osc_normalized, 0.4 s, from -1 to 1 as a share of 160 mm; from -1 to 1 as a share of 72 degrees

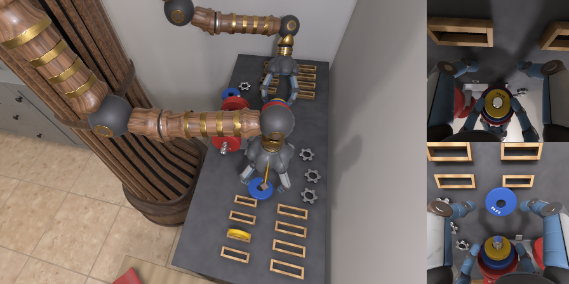R 599 -175 882, 0 5 -100, -70 71 4, 135, tips 0 -77 179, 77 0 179, 0 78 179, -78 0 179. L 598 167 853, 3 -64 -77, 68 58 -45, 110, tips 0 70 179, 69 0 179, -2 -60 178, -58 -2 178. Base. Camera 583 -547 1621, -21 50 -84, 96 26 -9

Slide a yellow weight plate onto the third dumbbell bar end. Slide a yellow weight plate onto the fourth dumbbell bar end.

[-0.002, 0.001, 0.001, 0.000, 0.000, 0.000, -0.39, 0.000, 0.000, 0.000, 0.000, 0.000, 0.000, 0.000, 0.000, 0.000, 0.000, 0.000, 0.000, -0.002, 0.001, 0.001, 0.000, 0.000, 0.000, -0.15, 0.000, 0.011, 0.000, 0.011, 0.000, 0.000, -0.005, -0.092, 0.020, -0.097, -0.008, 0.016, 0.000, 0.000, 0.000]
